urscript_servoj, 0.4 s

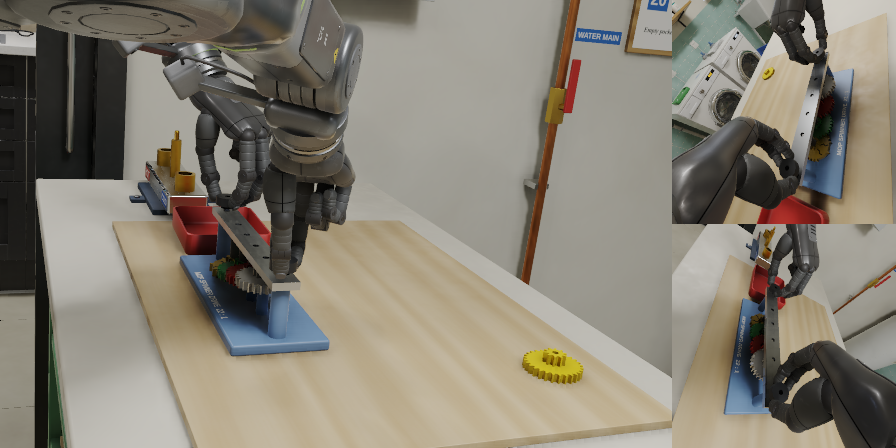R joints 110 49 -116 111 103 -38 -10, 441 -120 102, -1 0 -100, 43 90 0, 18, tips 16 30 124, 24 63 125, 6 62 126, -10 41 57, -22 41 51. L joints 117 45 -123 117 81 -34 28, 441 105 102, 0 1 -100, -65 76 0, 18, tips 14 -30 124, 24 -63 125, 6 -62 125, -10 -42 56, -22 -41 51. Torso joints 295. Base. Camera 194 -827 355, 37 89 -28, 93 -36 10
servoj([1.9224, 0.8606, -2.0239, 1.9451, 1.7946, -0.6632, -0.1681]) # right
rq_move(208) # right
set_thumb([0.016, 0.030, 0.124]) # right
set_index([0.024, 0.063, 0.125]) # right
set_middle([0.006, 0.062, 0.126]) # right
set_ring([-0.010, 0.041, 0.057]) # right
set_little([-0.022, 0.041, 0.051]) # right
servoj([2.0353, 0.7870, -2.1528, 2.0471, 1.4140, -0.6008, 0.4855]) # left
rq_move(208) # left
set_thumb([0.014, -0.030, 0.124]) # left
set_index([0.024, -0.063, 0.125]) # left
set_middle([0.006, -0.062, 0.125]) # left
set_ring([-0.010, -0.042, 0.056]) # left
set_little([-0.022, -0.041, 0.051]) # left
set_torso([0.295])
set_base([0.000, 0.000, 0.0000])

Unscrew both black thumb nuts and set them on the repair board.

servoj([1.6933, 0.7655, -1.7387, 1.6459, 2.1916, -1.1128, -1.0977]) # right
rq_move(247) # right
set_thumb([0.016, 0.051, 0.117]) # right
set_index([0.022, 0.052, 0.122]) # right
set_middle([0.006, 0.051, 0.122]) # right
set_ring([-0.011, 0.043, 0.055]) # right
set_little([-0.021, 0.041, 0.051]) # right
servoj([1.9302, 0.6905, -1.9944, 2.1746, 0.9700, -1.1305, 1.5054]) # left
rq_move(247) # left
set_thumb([0.018, -0.050, 0.118]) # left
set_index([0.022, -0.052, 0.121]) # left
set_middle([0.005, -0.053, 0.121]) # left
set_little([-0.022, -0.042, 0.051]) # left
set_base([0.000, 0.000, -0.0002])
